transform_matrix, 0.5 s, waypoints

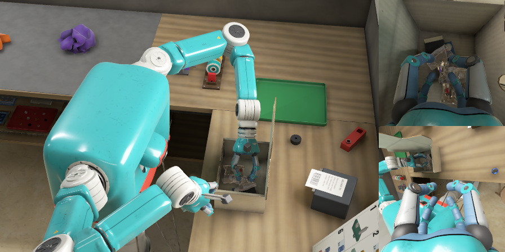R 337 -205 314, 13 57 -81, -67 -55 -49, 30, tips 0 -22 123, 22 0 123, 0 21 123, -22 0 123. L 388 128 44, 12 -60 -79, -58 -69 43, 42, tips 0 27 123, 28 0 123, 0 -28 123, -27 0 123. Base. Camera 570 -1098 1454, -21 69 -69, 96 27 -1
right matrix: 0.726 -0.675 0.131 0.337 -0.613 -0.551 0.566 -0.205 -0.310 -0.491 -0.814 0.314; gripper: 0.030; thumb: 0.000 -0.022 0.123; index: 0.022 0.000 0.123; middle: 0.000 0.021 0.123; ring: -0.022 0.000 0.123
left matrix: 0.805 -0.580 0.124 0.388 -0.405 -0.690 -0.600 0.128 0.433 0.433 -0.790 0.044; gripper: 0.042; thumb: 0.000 0.027 0.123; index: 0.028 0.000 0.123; middle: 0.000 -0.028 0.123; ring: -0.027 0.000 0.123
base: 0.000 0.000 0.000

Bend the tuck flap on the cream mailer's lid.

right matrix: 0.726 -0.675 0.130 0.336 -0.613 -0.551 0.566 -0.205 -0.310 -0.491 -0.814 0.314; gripper: 0.029
left matrix: 0.990 -0.083 0.110 0.340 -0.002 -0.810 -0.587 0.193 0.138 0.581 -0.802 0.150; thumb: 0.000 0.028 0.123; middle: 0.000 -0.028 0.124; ring: -0.028 0.000 0.123
